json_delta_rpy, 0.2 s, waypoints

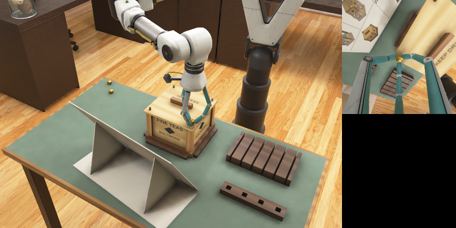R 459 -139 965, 0 0 -100, -99 12 0, 16, tips 0 -14 199, 13 8 199, -12 8 199. Base. Camera 1285 149 1691, -71 -32 -62, -41 91 0

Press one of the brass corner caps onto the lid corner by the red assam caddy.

{"arm": {"position": {"x": -0.1, "y": -0.3, "z": -0.3}, "grip": 0.00, "thumb": {"thumb_x": 0.0, "thumb_y": 12.0, "thumb_z": -4.0}, "index": {"index_x": -20.0, "index_y": -12.0, "index_z": -9.0}, "middle": {"middle_x": 18.0, "middle_y": -8.0, "middle_z": -7.0}}, "base": {"forward": 0.1, "left": -0.1, "turn_left": 0.0}}
